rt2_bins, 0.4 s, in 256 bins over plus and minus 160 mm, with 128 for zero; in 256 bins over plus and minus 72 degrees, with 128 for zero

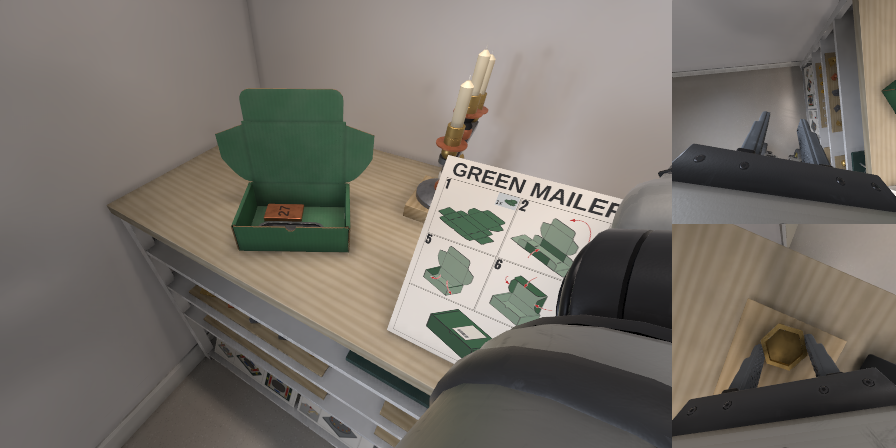R -142 -766 29, -16 -23 -96, -82 58 0, 56. L 434 149 225, 38 0 -93, 0 -100 0, 39. Base. Head -40 42. Camera 104 -53 488, 57 -48 -67, -64 -77 0

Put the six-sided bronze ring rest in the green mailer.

0 143 136 172 128 127 129 148 128 128 128 128 128 128 164 128 128 128 128 128
